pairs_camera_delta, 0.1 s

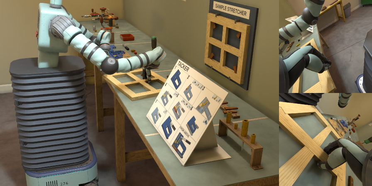R 44 -73 1987, 0 93 38, -46 -34 82, 27, tips 13 18 104, 18 57 105, 4 58 105. L -220 -136 2000, -24 94 25, -45 -34 83, 0, tips 11 -34 103, 18 -40 105, 3 -42 105. Base. Camera 693, 0 -93 -37

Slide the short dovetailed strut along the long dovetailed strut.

R: position x=+2 y=+5 z=-12 rotation rx=+0.0 ry=+0.9 rz=+0.4 grip=-15 thumb thumb_x=+1 thumb_y=+17 thumb_z=-4 index index_x=-1 index_y=-11 index_z=-3 middle middle_x=+0 middle_y=-5 middle_z=-2 | L: position x=+0 y=+0 z=+0 thumb thumb_x=+1 thumb_y=-4 thumb_z=-1 index index_x=+0 index_y=-1 index_z=+0 middle middle_x=+0 middle_y=+1 middle_z=-1
